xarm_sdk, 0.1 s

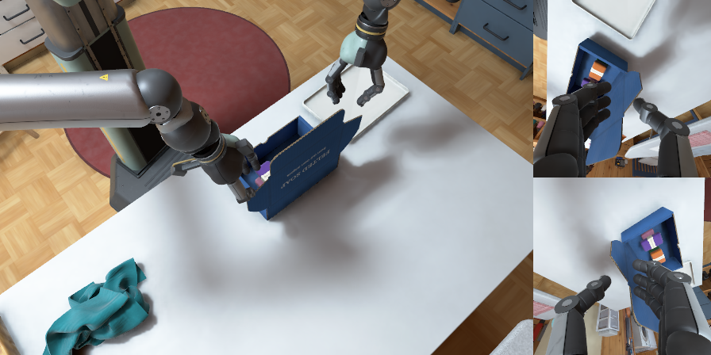R 630 -170 1062, 20 28 -94, -76 65 3, 32, tips 0 -25 145, 23 24 146, 0 24 146, -23 24 147. L 679 130 1054, 4 -31 -95, 97 25 -4, 32, tips 0 26 145, 23 -24 146, 0 -24 147, -23 -24 147. Base. Camera 941 -458 1841, -32 36 -88, 79 61 -4
right.set_servo_cartesian([630.4, -170.3, 1062.3, 177.9, 19.6, -131.6])
right.set_gripper_position(214)
right.move_thumb(0.0, -25.4, 144.9)
right.move_index(23.0, 23.7, 146.4)
right.move_middle(0.0, 24.1, 146.3)
right.move_ring(-23.0, 23.9, 147.0)
left.set_servo_cartesian([679.0, 130.0, 1054.3, -177.8, 18.1, 104.9])
left.set_gripper_position(217)
left.move_thumb(0.0, 25.6, 145.0)
left.move_index(23.0, -24.1, 146.1)
left.move_middle(0.0, -24.4, 147.0)
left.move_ring(-23.0, -24.4, 147.0)
base.move(0.0, 0.0, 0.0)

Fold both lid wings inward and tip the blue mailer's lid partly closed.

right.set_servo_cartesian([629.4, -170.8, 1061.8, 178.5, 19.7, -131.3])
right.set_gripper_position(218)
right.move_thumb(0.0, -25.3, 145.0)
right.move_index(23.0, 23.1, 146.3)
right.move_middle(0.0, 24.7, 147.1)
right.move_ring(-23.0, 24.1, 146.9)
left.set_servo_cartesian([696.3, 120.8, 1060.1, -178.0, 19.0, 104.9])
left.set_gripper_position(215)
left.move_thumb(0.0, 26.0, 145.0)
left.move_index(23.0, -24.5, 146.2)
left.move_middle(0.0, -24.3, 147.1)
left.move_ring(-23.0, -24.3, 147.1)
